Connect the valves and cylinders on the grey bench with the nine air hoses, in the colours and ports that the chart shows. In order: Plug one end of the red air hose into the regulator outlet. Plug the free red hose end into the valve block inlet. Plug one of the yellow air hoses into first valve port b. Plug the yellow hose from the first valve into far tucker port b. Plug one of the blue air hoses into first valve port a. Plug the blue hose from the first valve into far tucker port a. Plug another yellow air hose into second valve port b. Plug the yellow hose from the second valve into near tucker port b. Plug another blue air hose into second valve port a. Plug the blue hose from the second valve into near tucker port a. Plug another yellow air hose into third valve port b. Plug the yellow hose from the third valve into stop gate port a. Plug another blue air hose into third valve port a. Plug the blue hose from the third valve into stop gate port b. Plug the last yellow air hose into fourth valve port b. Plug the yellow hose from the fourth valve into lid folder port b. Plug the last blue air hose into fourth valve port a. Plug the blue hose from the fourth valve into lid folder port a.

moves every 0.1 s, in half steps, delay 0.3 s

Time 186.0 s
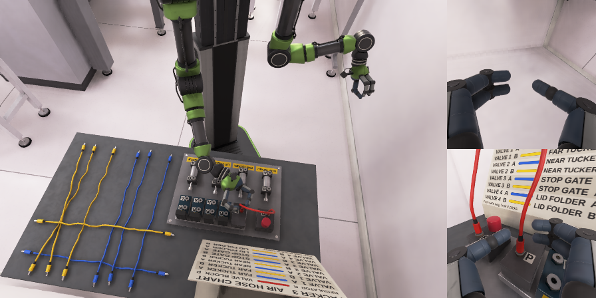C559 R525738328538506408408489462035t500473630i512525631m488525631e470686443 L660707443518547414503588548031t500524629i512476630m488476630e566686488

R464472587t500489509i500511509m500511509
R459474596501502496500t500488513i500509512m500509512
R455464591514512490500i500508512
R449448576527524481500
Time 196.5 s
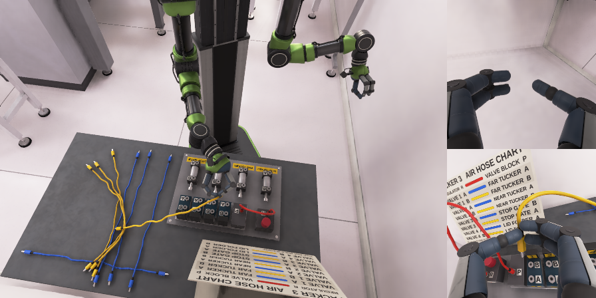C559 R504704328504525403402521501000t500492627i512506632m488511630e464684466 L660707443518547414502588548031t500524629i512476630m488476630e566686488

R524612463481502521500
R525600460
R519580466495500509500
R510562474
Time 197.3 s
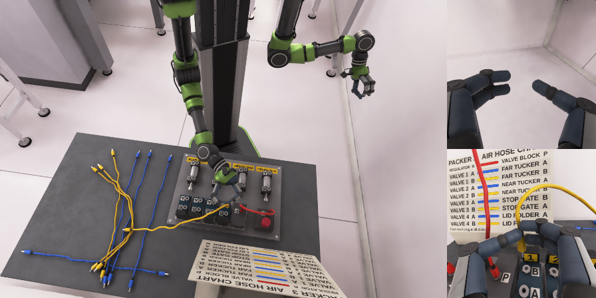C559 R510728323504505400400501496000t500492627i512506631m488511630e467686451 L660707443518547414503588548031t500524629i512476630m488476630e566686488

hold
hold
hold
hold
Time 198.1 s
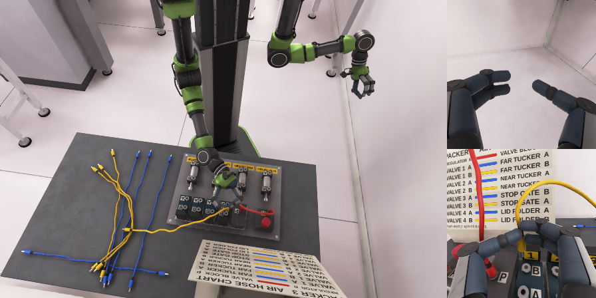C559 R510730322504505400400501496000t500492627i512506632m488511630e468686449 L660707443518547414502588548031t500524629i512476630m488476630e566686488

R496532507
R496534507496502505500
R496528505
R497522503
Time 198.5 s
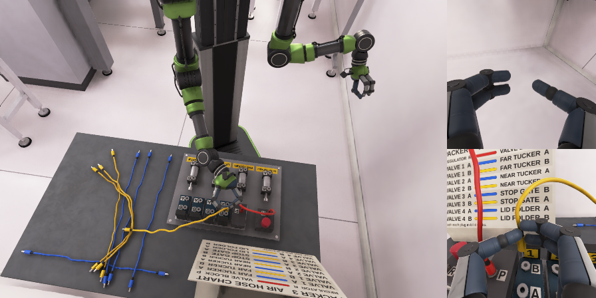C559 R510733322504504400400500496000t500492627i512506632m488511630e468686448 L660707443518547414502588548031t500524629i512476630m488476630e566686488

R498516499
R499512497
R499510497
R499508496
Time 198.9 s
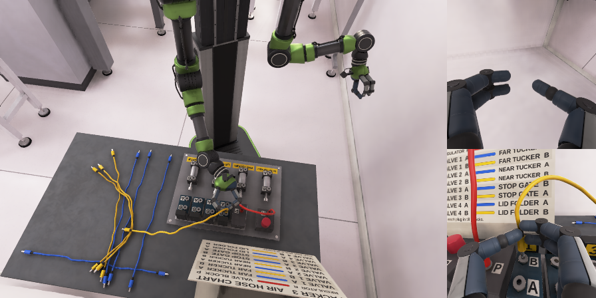C559 R509738322503503400400498497000t500493627i512506632m488511630e469686445 L660707443518547414503588548031t500524629i512476630m488476630e566686488

R499510497
R499508497
R499508504
R500506508
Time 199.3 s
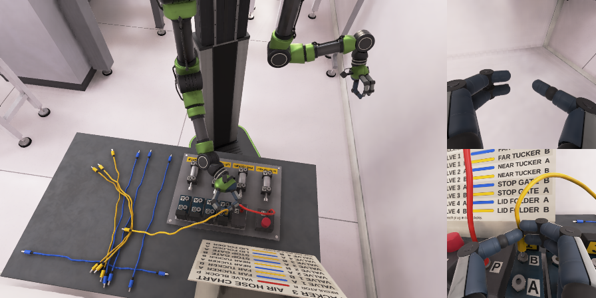C559 R509739322503504400400498497000t500493627i512506632m488511630e470686443 L660707443518547414503588548031t500524629i512476630m488476630e566686488

R498506514
R499506516
R498506514
R499508510
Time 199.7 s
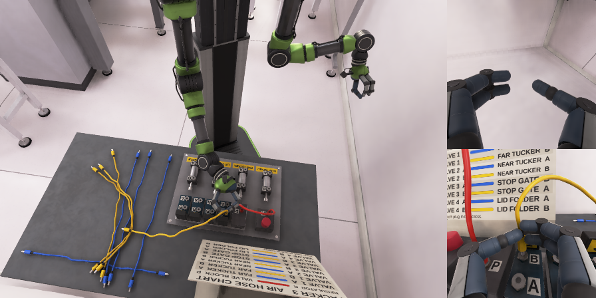C559 R510740322503503400400498497000t500493627i512506632m488511630e470686443 L660707443518547414502588548031t500524629i512476630m488476630e566686488

R498510508
R498514508
R498514506
R498518508
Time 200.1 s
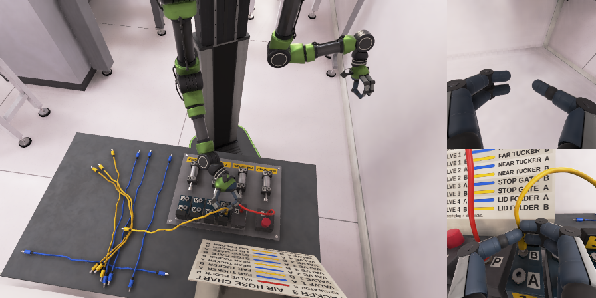C559 R510741323503503400400498497000t500493627i512506632m488511630e470686443 L660707443518547414502588548031t500524629i512476630m488476630e566686488

R498520508
R495522509
hold
R496516505
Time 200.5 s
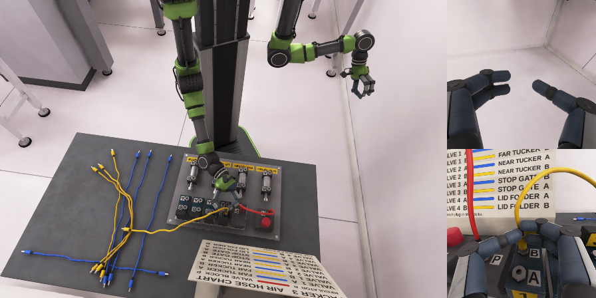C559 R510742323503502400400499497000t500492627i512506632m488511630e470686442 L660707443518547414503588548031t500524629i512476630m488476630e566686488

R496514501502500501500m500489493
R497514497
Ri500486491
R497512497
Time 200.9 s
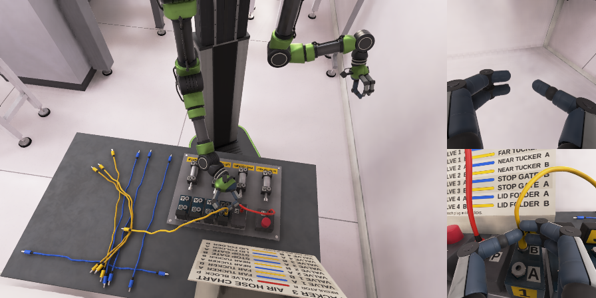C559 R510743324503502400400499497000t500493627i512506632m488512631e470686441 L660707443518547414503588548031t500524629i512476630m488476630e566686488

R496510499
R496510501
hold
R497508503
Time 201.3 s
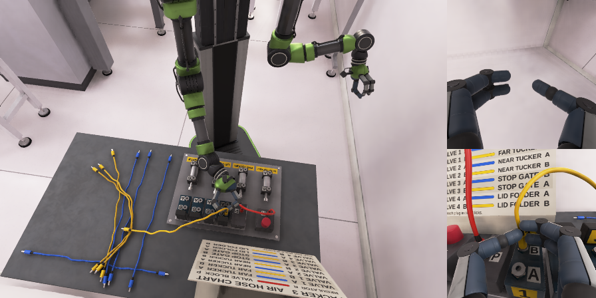C559 R510743324503502400400499497000t500493627i512506632m488512631e471686441 L660707443518547414503588548031t500524629i512476630m488476630e566686488

hold
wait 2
R497500501
R499494502500500500500i500487491
R499492502t500506496i500493494m500494496
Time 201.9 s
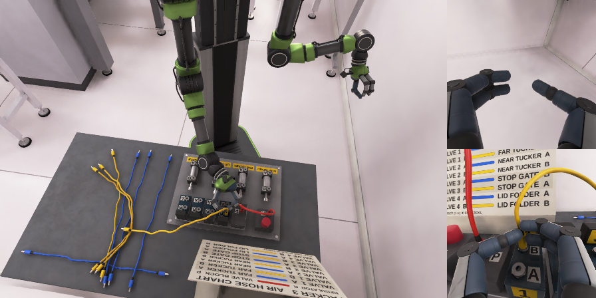C559 R510743324503503400400499497000t500493627i512506632m488511631e470686441 L660707443518547414503588548031t500524629i512476630m488476630e566686488

Rt500494500i500506497m500503498
Rt500486503i500515499m500510500
Rt500484503i500516499m500511500
Rt500487503i500513501
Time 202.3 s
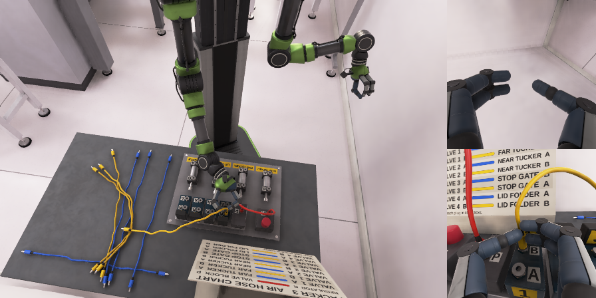C559 R510743324503503400400499497000t500492626i512507631m488512630e470686442 L660707443518547414503588548031t500524629i512476630m488476630e566686488

Rt500494501i500506501
Ri500502500
R499496502
R499480510
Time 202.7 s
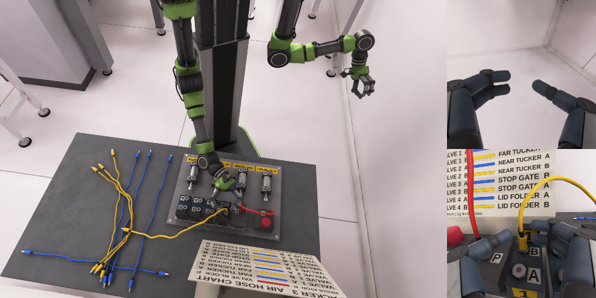C559 R510742324503503400400499497028t500477630i512522630m488522630e470686442 L660707443518547414502588548031t500524629i512476630m488476630e566686488

R497464522t500496500i500504500m500504500
R498454535t500492500i500508500m500508500
R495456549t500496500i500504500m500504500
R497462564t500490505i500510505m500510505
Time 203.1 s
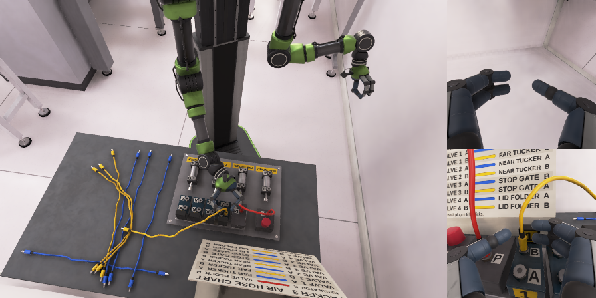C559 R510740325503503400400499497030t500476630i512523630m488523630e469686445 L660707443518547414503588548031t500524629i512476630m488476630e566686488

R496466580t500496501i500504500m500504500
R497472597t500489510i500511510m500511510
R493474609498500499500t500492512i500509512m500509512
R489462610489494503500t500493511
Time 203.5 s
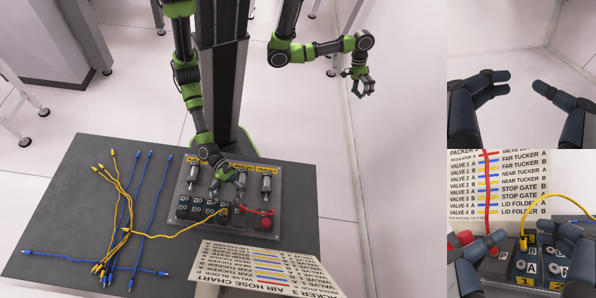C559 R510734334503503400400499497049t500466633i512532633m488532633e465685457 L660707443518547414502588548031t500524629i512476630m488476630e566686488

R485440596479486506500t500499501i500499499m500499499
R486408552472482510500t500504493i500495493m500495493
R488384505467482513500t500507488i500493488m500492488
R495372456468484515500t500511489i500491490m500490490
